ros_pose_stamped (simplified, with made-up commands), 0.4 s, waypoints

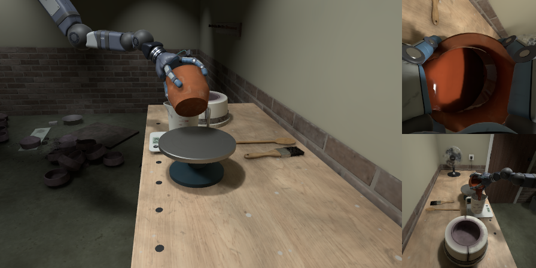R 338 561 1038, 61 60 -52, 79 -52 32, 135, tips 0 -66 149, 61 1 147, -1 85 145, -81 1 147. Base. Camera 1149 461 1229, -91 15 -39, 15 99 3
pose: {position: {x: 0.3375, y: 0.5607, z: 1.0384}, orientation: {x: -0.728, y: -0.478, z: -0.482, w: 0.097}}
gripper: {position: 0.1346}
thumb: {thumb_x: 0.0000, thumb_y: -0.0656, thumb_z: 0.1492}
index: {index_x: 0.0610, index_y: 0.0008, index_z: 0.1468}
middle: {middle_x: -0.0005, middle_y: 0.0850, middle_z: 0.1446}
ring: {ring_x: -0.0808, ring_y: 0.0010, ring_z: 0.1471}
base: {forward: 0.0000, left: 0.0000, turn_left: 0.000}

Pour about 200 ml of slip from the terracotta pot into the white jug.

pose: {position: {x: 0.3360, y: 0.5626, z: 1.0417}, orientation: {x: -0.711, y: -0.489, z: -0.497, w: 0.090}}
gripper: {position: 0.1198}
thumb: {thumb_x: 0.0010, thumb_y: -0.0431, thumb_z: 0.1492}
index: {index_x: 0.0157, index_y: 0.0019, index_z: 0.1386}
middle: {middle_x: -0.0081, middle_y: 0.0411, middle_z: 0.1496}
ring: {ring_x: -0.0370, ring_y: 0.0149, ring_z: 0.1496}
